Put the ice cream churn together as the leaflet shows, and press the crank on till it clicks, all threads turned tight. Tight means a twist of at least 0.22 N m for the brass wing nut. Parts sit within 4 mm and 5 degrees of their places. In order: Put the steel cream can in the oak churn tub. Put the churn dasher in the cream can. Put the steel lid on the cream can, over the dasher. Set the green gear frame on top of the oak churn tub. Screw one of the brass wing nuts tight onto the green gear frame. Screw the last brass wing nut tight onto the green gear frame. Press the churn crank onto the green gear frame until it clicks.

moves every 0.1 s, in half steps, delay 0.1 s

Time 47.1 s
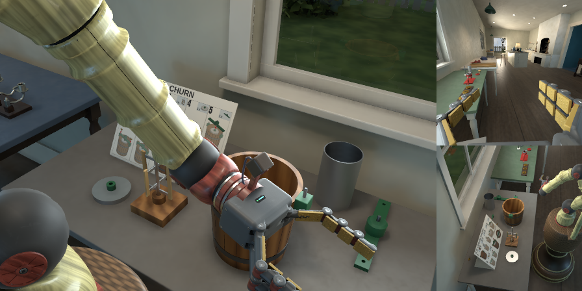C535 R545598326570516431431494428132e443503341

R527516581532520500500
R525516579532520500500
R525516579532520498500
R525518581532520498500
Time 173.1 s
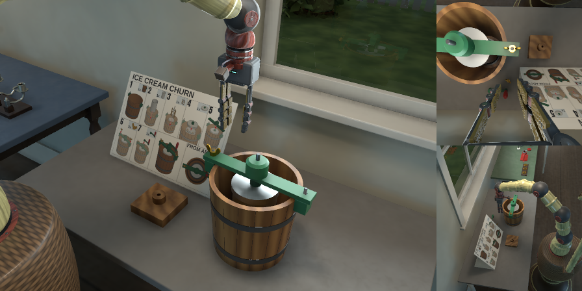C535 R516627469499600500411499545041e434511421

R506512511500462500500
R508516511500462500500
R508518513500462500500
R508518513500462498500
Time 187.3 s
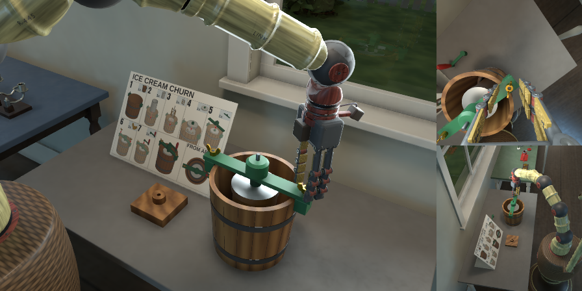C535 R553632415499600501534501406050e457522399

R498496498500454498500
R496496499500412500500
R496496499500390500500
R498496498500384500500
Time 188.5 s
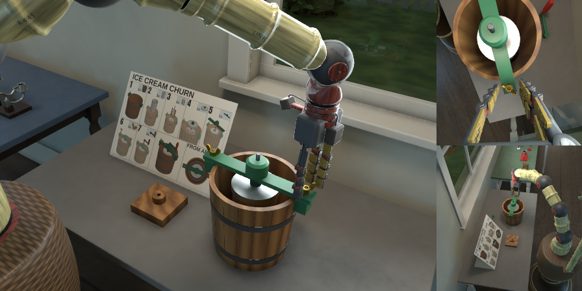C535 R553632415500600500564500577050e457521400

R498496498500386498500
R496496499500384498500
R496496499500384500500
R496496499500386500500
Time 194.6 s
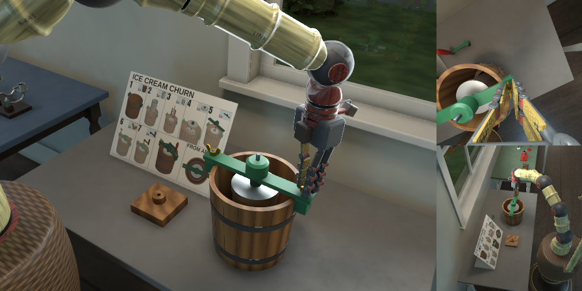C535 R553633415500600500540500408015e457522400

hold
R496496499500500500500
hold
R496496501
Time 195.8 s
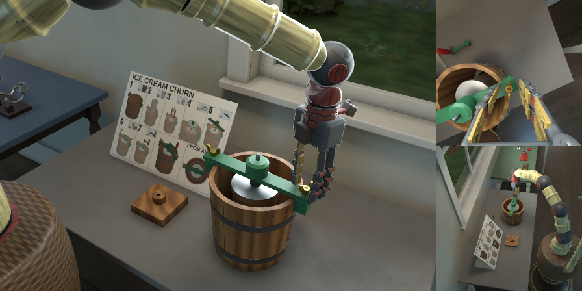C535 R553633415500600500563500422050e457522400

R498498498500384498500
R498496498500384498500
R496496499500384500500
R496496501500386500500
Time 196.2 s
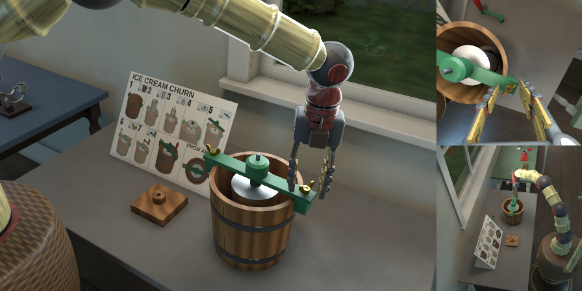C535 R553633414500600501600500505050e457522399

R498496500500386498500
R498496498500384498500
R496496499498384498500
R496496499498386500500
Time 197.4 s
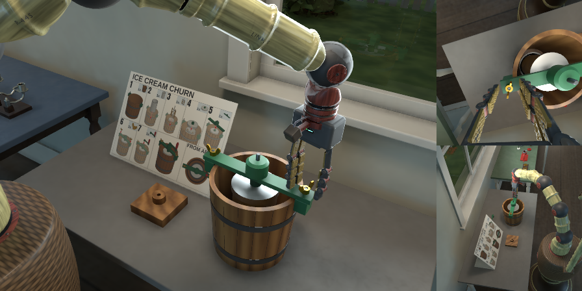C535 R553633414500600501423500563050e456522399

R498496500500386500500
R496496499500386498500
R496496499500384498500
R496496501500384498500
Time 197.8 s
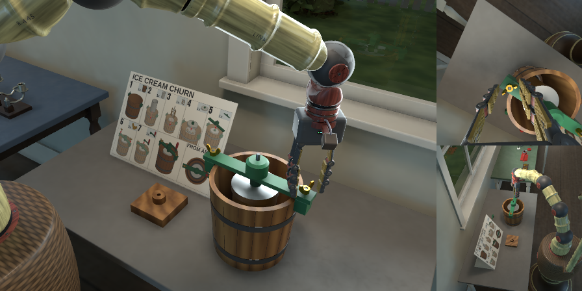C535 R553633414500600501401500485050e457522399

R498496500500386500500
R498496500500386500495
R498496498500384498500
R496496499500392498500
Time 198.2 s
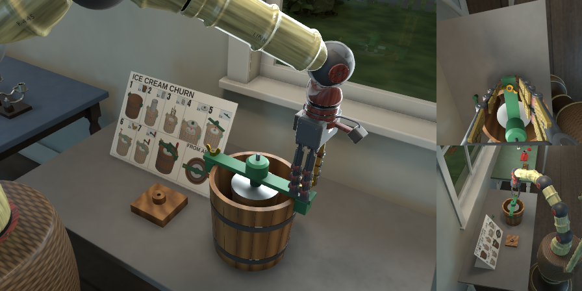C535 R553633415499600501445500417050e457522399

R496496501500432498500
R496496501500474500500
hold
R498496498500500500460
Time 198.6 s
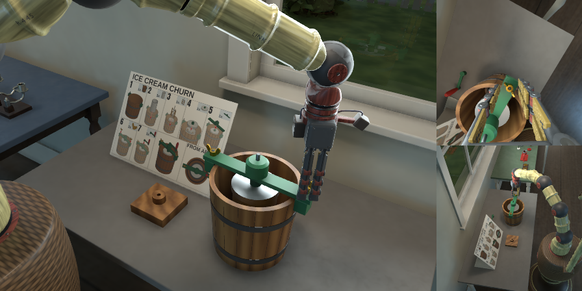C535 R553633415500600501493501400045e457522400

R498496498500500500460
R498496498500500500460
R498496500500500500465
hold
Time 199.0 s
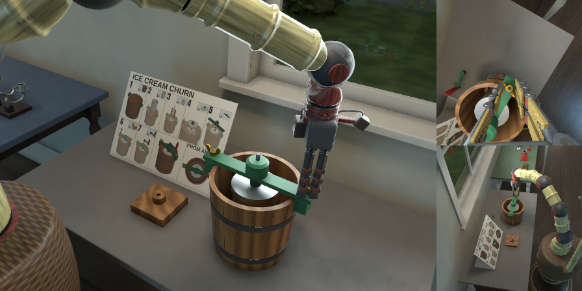C535 R553633414499600501494501400023e457522399

Re501514504
hold
hold
hold
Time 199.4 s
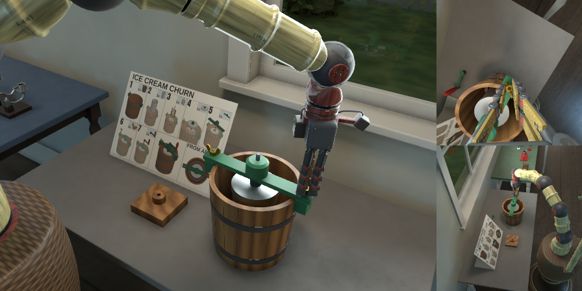C535 R553633415499600501494501400015e457523400

hold
hold
hold
R498494500500548498500
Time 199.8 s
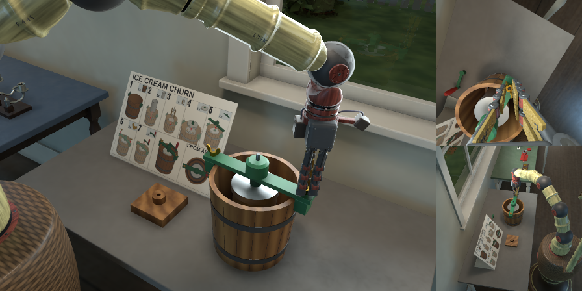C535 R553633415499600501494501400015e457523400

R498496500500594500500
R498496500500614500500
R498496500500616500500
R498496500500616500500
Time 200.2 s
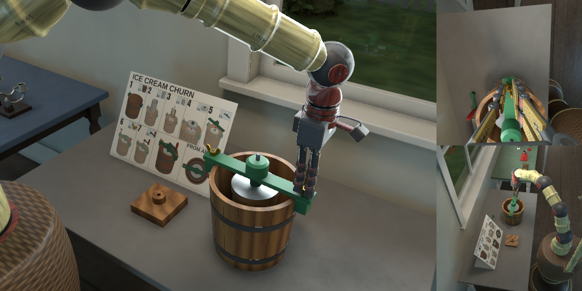C535 R553633415500600501436500423015e457523400

R498496500500616500500
R498496498502616500500
R498496498502616500500
R498496498502616500500
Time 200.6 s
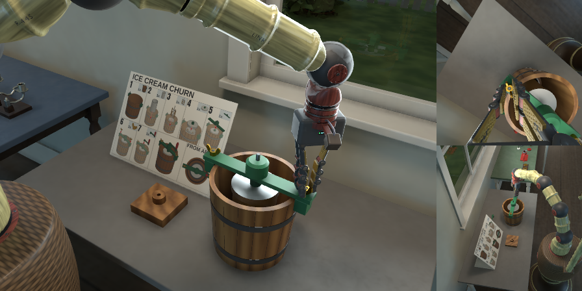C535 R553633415500600501400500496015e457522400

R498496500502616502500
R498496500502616502500
R498496500502616500500
R496496499502616500500
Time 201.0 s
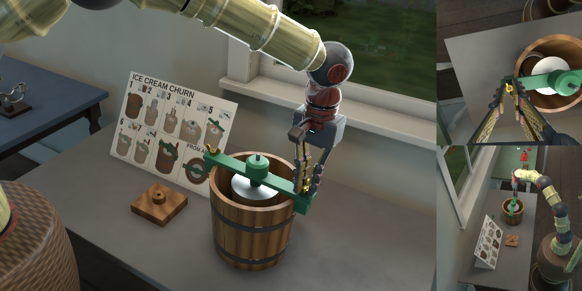C535 R553633414500600500431500572015e457522400

R496496499502616500500
R496496499502616500500
R496496501502616500500
R496496501502616500500
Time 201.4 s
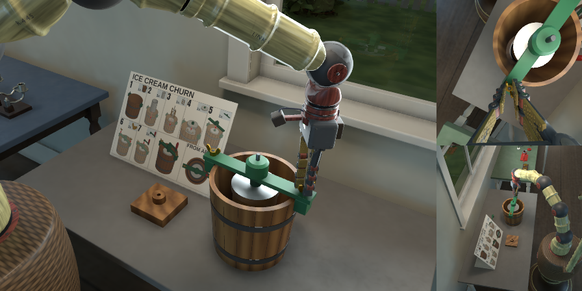C535 R553633414500600499518501598015e457522400

R496496501502614500500
R496496501502614500500
R496496501504616499500
R496496501504616499500
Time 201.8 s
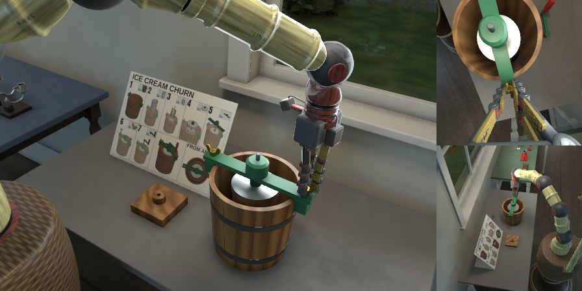C535 R553633414500600499579501562015e457522400

R496496501502616498500
R496496501502616498500
R496496501502616500500
R498496500502616500500
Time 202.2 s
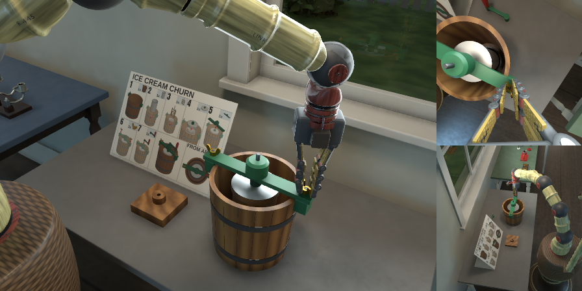C535 R553633414500600500598500483015e457522400

R498496500502616500500
R498496500500616500500
R498496500500608500535
R498496500500568500500
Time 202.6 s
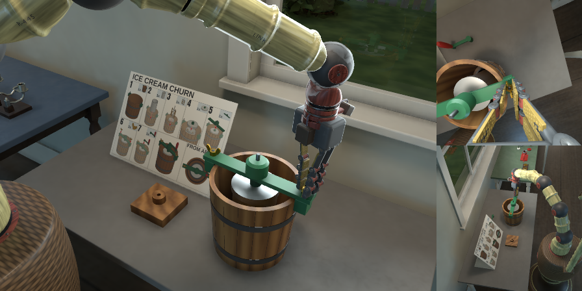C535 R553633415500600500546500411015e457522400

R498496500500526500500
Re502514502
hold
R496496499
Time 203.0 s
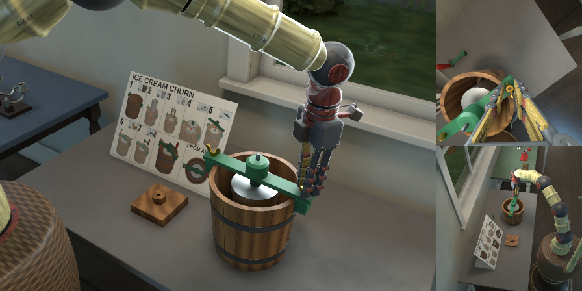C535 R553633415500600500535500406028e457523400

hold
hold
R498496498500492498500
R498496498500454498500
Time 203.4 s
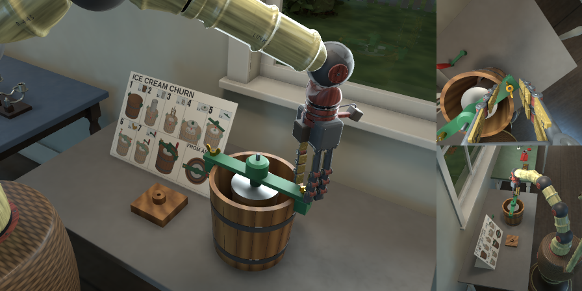C535 R553633415500600500535500407050e457523400

R496496499500412500500
R496496499500390500500
R498496498500386500500
R498496498500384500500
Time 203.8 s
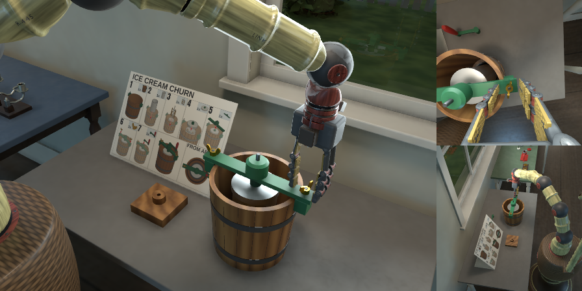C535 R553633415500600500589500454050e457523400

R498496500500384500500
R496496501500384498500
R496496499500386498500
R496496499500386500500
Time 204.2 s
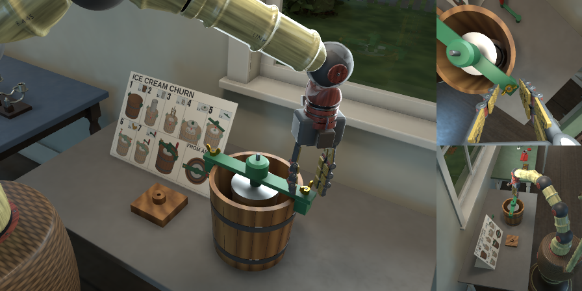C535 R553633415500600500597500526050e457522400

R498496498500384500500
R498496498500384500500
R498496498500386498500
R496496499500386498500
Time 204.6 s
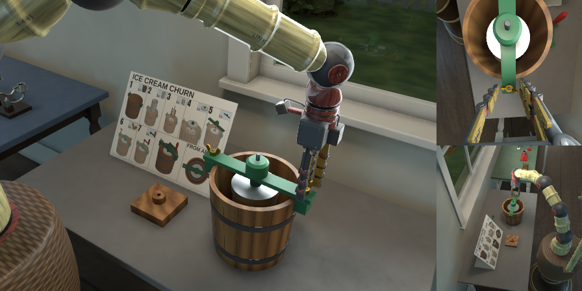C535 R553633415500600501546500589050e457522399

R496496499498384498500
R496496501498384500500
R498496500500384500500
R498496500500386500500
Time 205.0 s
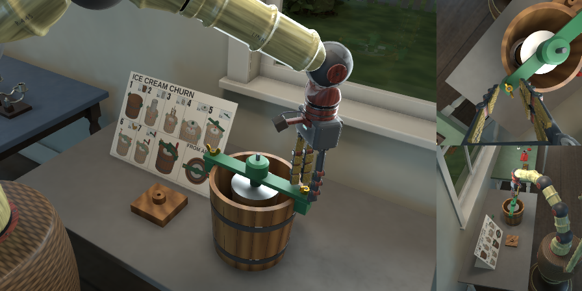C535 R553633415500600500465500594050e456522400

R498496498500386498500
R496496499500384498500
R496496499500384498500
R498496498500386498500
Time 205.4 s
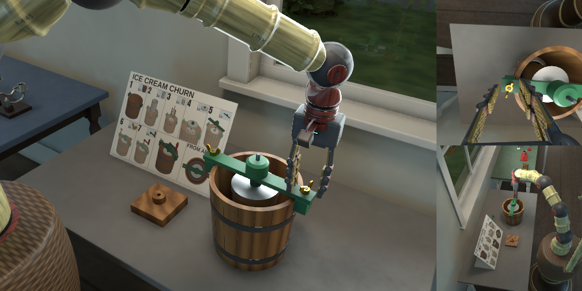C535 R553633415500600501404500526050e456522399

R498496500500386500500
R498496500498384500500
R498496500498384498500
R496496499500384498500
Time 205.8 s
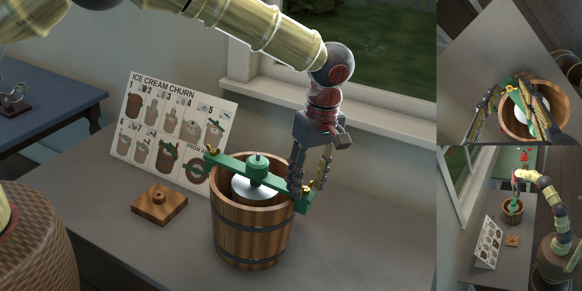C535 R553633415500600500411500455050e457522399

R496496499500386498495
R496496499500386500500
R498496500500392500500
R498496500500430500500
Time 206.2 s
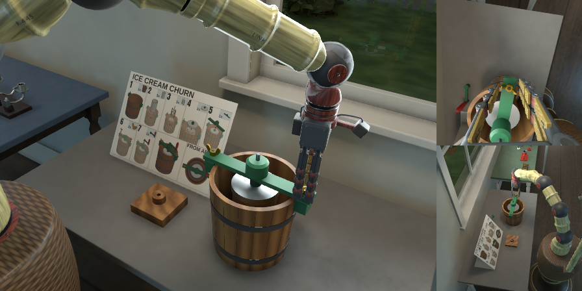C535 R553633415500600500473500404050e457522400

hold
hold
R496496501500500500460
R496496501500500500460
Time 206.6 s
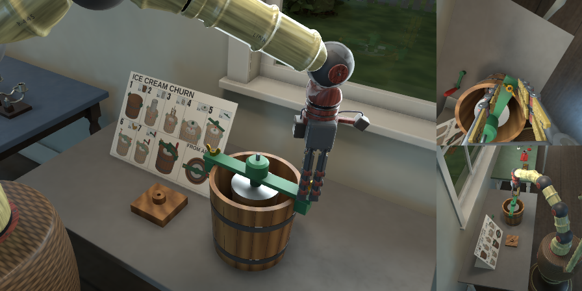C535 R553633415499600500494500400042e457522400

R498496500500500498460
R498496498500500498465
hold
hold
